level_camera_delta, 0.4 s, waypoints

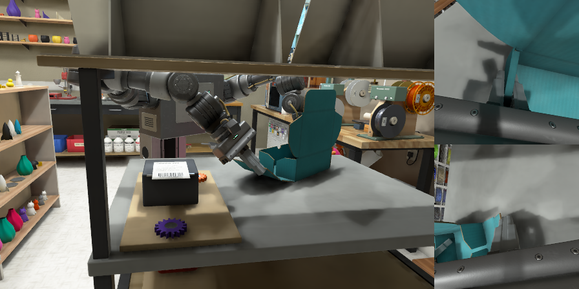R 117 228 699, 71 70 -11, -62 53 -58, 0. L 359 256 939, 38 83 -40, -73 1 -68, 9. Base. Camera 289, 1 23 97, 100 -3 0

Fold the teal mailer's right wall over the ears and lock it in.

R543466541504500496557 L499499501500500499491 B500500500
